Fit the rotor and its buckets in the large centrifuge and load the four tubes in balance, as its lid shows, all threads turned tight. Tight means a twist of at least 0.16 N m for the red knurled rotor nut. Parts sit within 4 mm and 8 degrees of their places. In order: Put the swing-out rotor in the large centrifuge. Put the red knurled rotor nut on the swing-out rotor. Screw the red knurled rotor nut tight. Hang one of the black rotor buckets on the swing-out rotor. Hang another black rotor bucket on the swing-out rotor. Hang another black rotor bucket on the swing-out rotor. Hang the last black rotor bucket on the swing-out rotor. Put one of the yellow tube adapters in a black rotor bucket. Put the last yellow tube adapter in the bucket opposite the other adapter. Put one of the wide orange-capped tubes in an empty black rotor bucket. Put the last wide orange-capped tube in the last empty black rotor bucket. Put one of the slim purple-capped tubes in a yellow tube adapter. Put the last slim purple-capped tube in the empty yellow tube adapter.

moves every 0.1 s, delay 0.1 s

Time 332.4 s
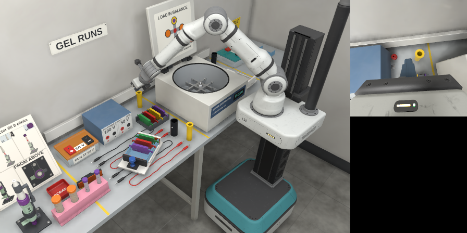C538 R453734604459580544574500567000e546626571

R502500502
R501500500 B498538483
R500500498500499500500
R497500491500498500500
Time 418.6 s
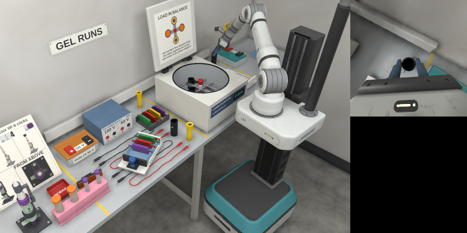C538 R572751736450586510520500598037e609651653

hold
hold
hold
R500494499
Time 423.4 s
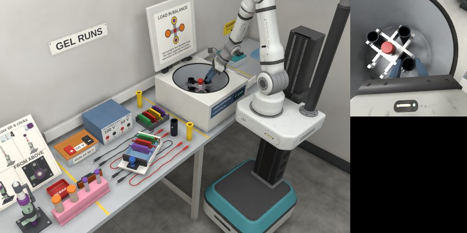C538 R550739637448586504507500600037e598604601

hold
hold
hold
hold
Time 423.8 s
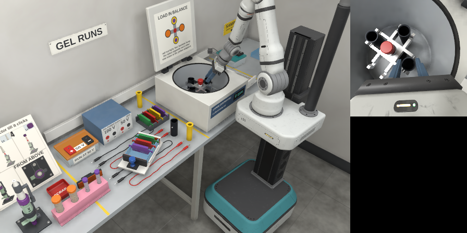C538 R550739637448586504507500600037e598604601

R499500499499500500513
R499499499
hold
R500498499
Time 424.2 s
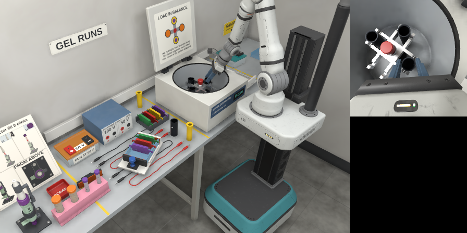C538 R550739637448586503507500600047e598604601

hold
R500497500
R500493500
R500488501500501500506
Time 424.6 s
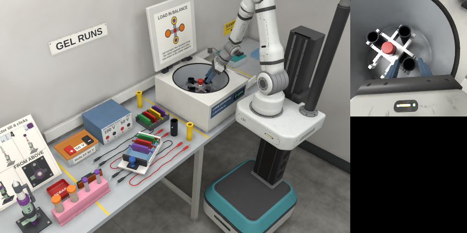C538 R550738636448586503507501600050e599604600

R501479505500504500500
R501472510500507499500
R502469517500511498500
R503471522500515498500
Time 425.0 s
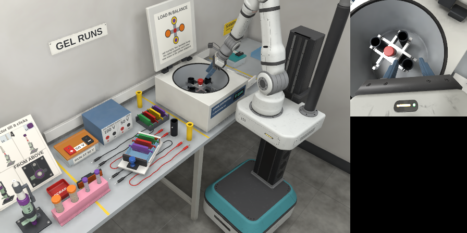C538 R551730639449586506512501599056e603600592

R504473524500517498500
R505474525499517498500
R505475527499517498500
R505476528499517498500
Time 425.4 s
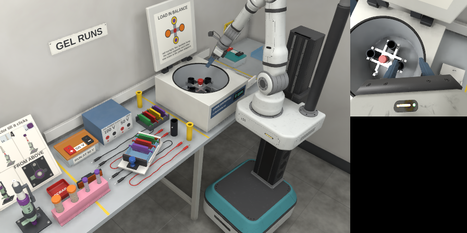C538 R553717650455588517538501593056e608597583

R505479527499516498500
R505482524500514499500
R503489520500509499500
R502494514
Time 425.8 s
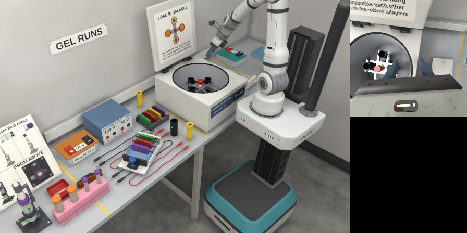C538 R555708661462589526557500582056e609597582

R501498508500501500500
hold
hold
hold
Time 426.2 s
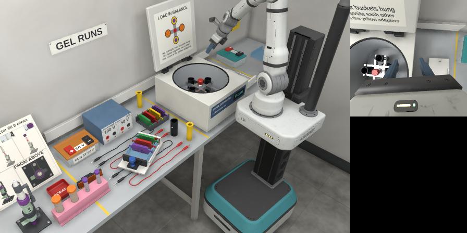C538 R555707664463589526558501581056e609597583

hold
B500500501
B500500504
B500500508
B500500512
B500500517
B500500520
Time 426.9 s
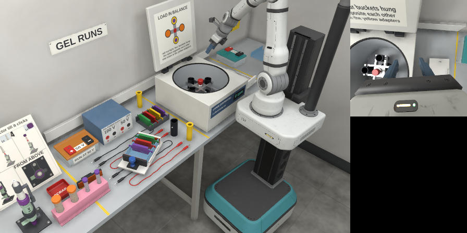C538 R555707663462589526557501582056e609597582

B500499523
B500499525
B500499526
B500499526
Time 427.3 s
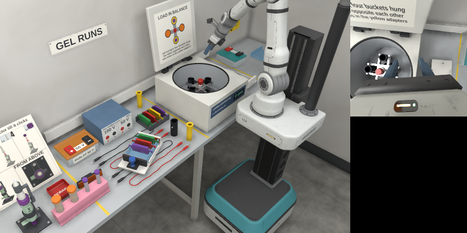C538 R551707660461589524554501584056e608597581

B500499526
B500498525
B500498524
B500498522
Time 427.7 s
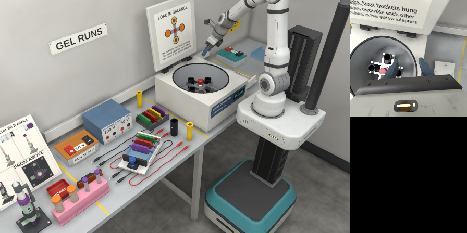C538 R548707656460589523550500586056e608597580

B500497520
B500497517
B500497513
hold
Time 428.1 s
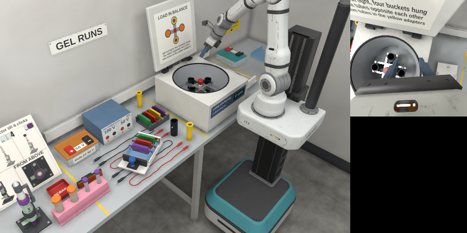C538 R545707653460589521547500588056e608597579

hold
hold
B500500500
hold
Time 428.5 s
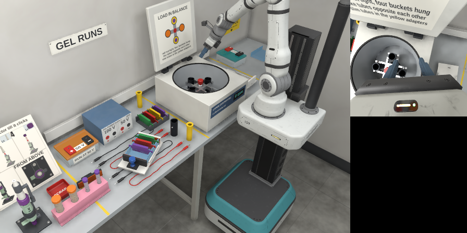C538 R544707652459589521546500589056e608597579

hold
hold
hold
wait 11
B496500495
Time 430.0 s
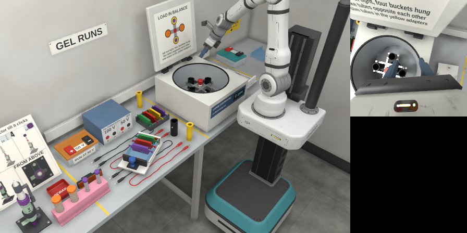C538 R544707652459589521546501589056e608597579

B488500483
B478501466
R502500502 B469502446
B462503429
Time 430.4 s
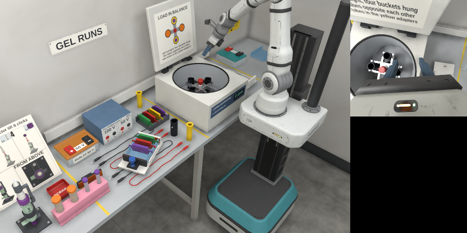C538 R554707661460589523550500587056e615597586

R501500501 B458504418
R502500501 B457505413
B459506413
B464508423
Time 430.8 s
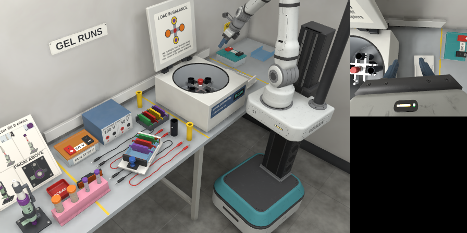C538 R579707684464589528562500578056e626597598

B472509439
B481511465
R498499498
R496499498 B499515513
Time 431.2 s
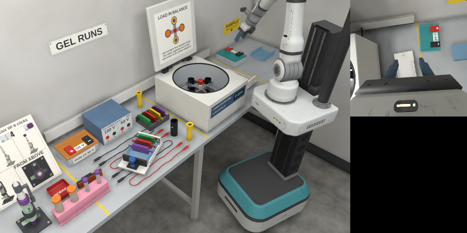C538 R604707702469589533574501567056e638597611

B500515523
R500501500 B498514535
B497514551
R499499498 B497514567
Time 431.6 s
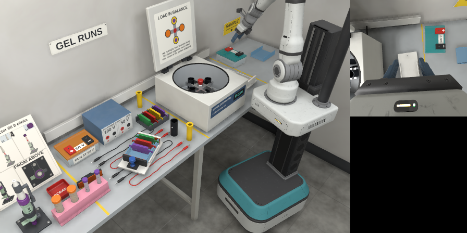C538 R596707697467589532570501571056e637597609

B496513582
R499500500 B496513593
B496513602
R499500499 B496512607
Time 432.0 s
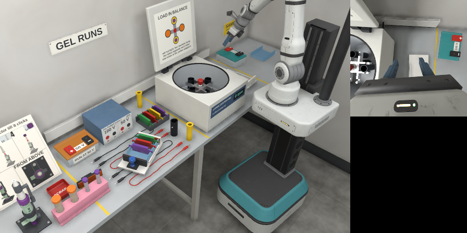C538 R580707684462589526557501582056e635597605

R499501500500499500500 B495510608
R500501502 B497511607
B499511599
B498507583
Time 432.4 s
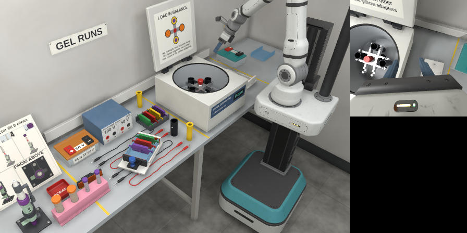C538 R563707664457589516537501593056e634597599

B498506569
R500501503 B500508551
B500506532
R500500503500501500500 B502505518
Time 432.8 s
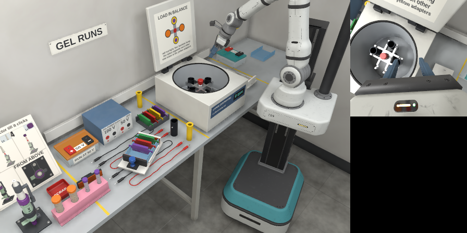C538 R555707650456589511524500597056e634597595

R500501503 B506505510
B512505503
R500500499 B519504498
B525503491
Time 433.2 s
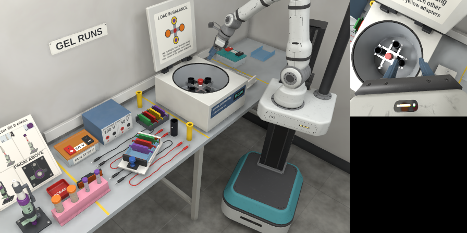C538 R551707644455589509522501598056e632597590

B530502485
B536502481
B541501477
B545500473
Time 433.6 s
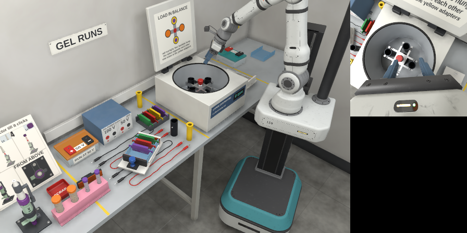C538 R545707631455589510522501598056e625597577

B548500471
B552499470
R500500500 B555498468
B557498468
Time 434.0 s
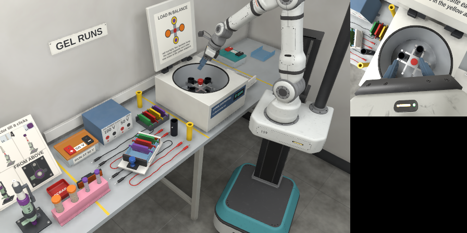C538 R535707616456589511525500597056e614597559

B558497469
B560497469
B560496471
B559496473
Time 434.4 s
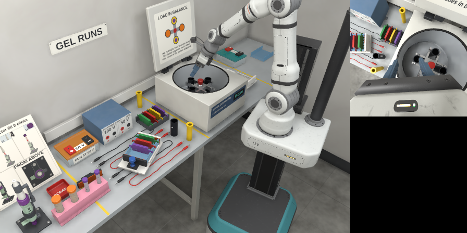C538 R524707598456589513529500596056e601597539

B559496474
B557496477
B555496479
B552496481
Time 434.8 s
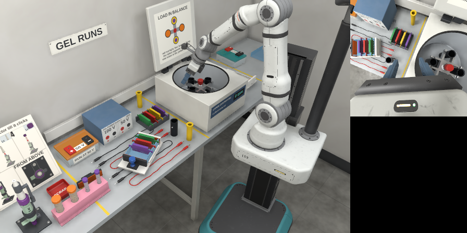C538 R515707584457589515533500594056e590597524

R500500500 B549496484
B545496488
B542496491
B537496494
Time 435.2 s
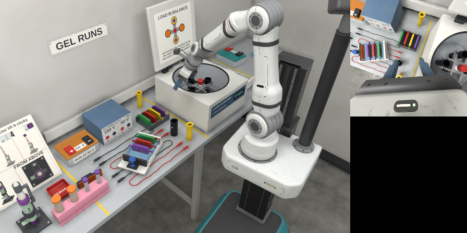C538 R506707572458589517537500593056e578597508

B531497497
B525497500
B520497503
B514497504
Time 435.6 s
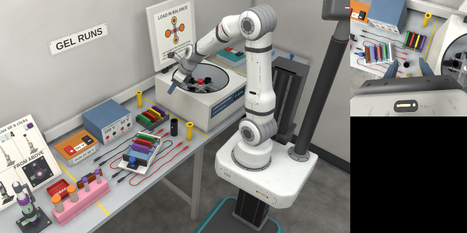C538 R500707564458589518540500592056e570597498

B508497504
hold
hold
hold
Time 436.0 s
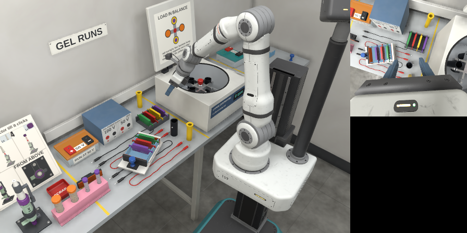C538 R498707562458589518540500592056e567597494

R501505499 B500500500
R503512498500501500500
R505527496500502500500
R506539495500504500500
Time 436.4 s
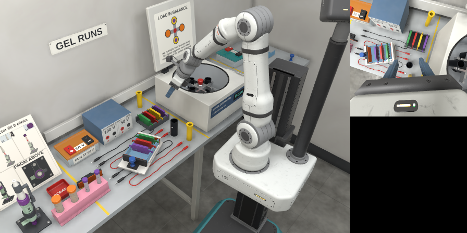C538 R498711561458589518540500591056e566597495

R507541495500504500500
R507536495500503500500
R507533495500503499500
R506531495500503499500
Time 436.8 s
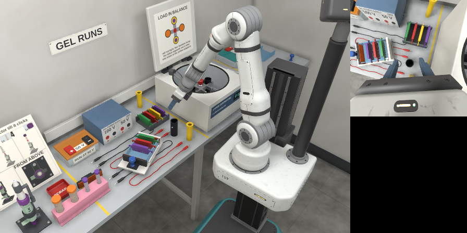C538 R501728559459589520545501589056e560600503

R505529496500503500500
R505527496500503500500
R503523498
R500518500
